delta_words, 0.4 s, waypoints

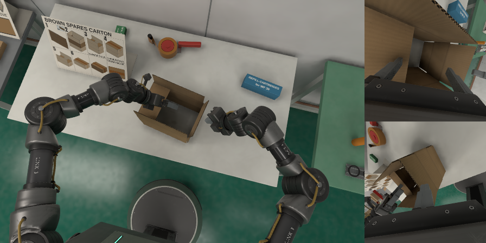R 108 975 219, -44 87 23, 61 47 -64, 0. L -76 1031 305, 60 80 -3, 74 -57 -35, 110. Base. Camera 1271, 0 98 22, 100 0 0

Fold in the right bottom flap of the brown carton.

R right 10 down 9 near 2 tipnear 8 cw 13 tipleft 10 L left 1 down 2 tipaway 0 open 1 B500500499
